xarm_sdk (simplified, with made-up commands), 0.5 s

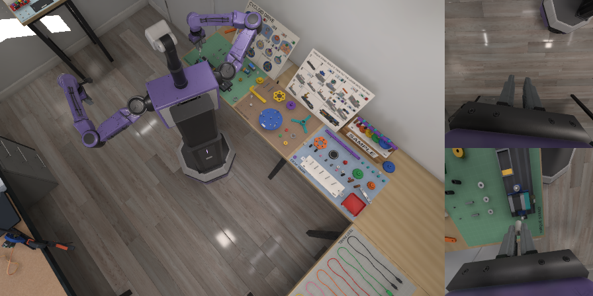R 425 -205 136, 0 0 -100, -33 94 0, 13. L 334 545 128, 0 0 -100, -99 -13 0, 21. Base. Camera -657 38 1374, 30 -9 -95, -39 -92 -4
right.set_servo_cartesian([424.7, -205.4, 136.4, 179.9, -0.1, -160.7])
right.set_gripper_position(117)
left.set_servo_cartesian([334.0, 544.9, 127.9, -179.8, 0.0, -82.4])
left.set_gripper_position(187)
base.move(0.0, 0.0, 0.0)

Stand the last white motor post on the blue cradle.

right.set_servo_cartesian([420.1, -198.2, 133.2, 179.9, -0.1, -160.7])
right.set_gripper_position(63)
